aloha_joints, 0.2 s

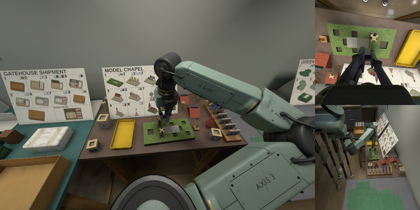R joints 79 105 -65 126 -63 100 46, 561 -68 966, 0 0 -100, -13 99 0, 13. Torso joints 610. Base. Head -5 43. Camera 239 -7 1345, 73 -7 -68, -9 -100 0
[1.375, 1.824, -1.140, 2.207, -1.105, 1.743, 0.800, 0.11, 0.610, 0.000, 0.000, 0.000, -0.089, 0.746]

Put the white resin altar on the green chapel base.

[1.495, 1.821, -1.197, 2.185, -1.151, 1.721, 0.686, 0.00, 0.610, 0.000, 0.000, 0.000, -0.089, 0.746]
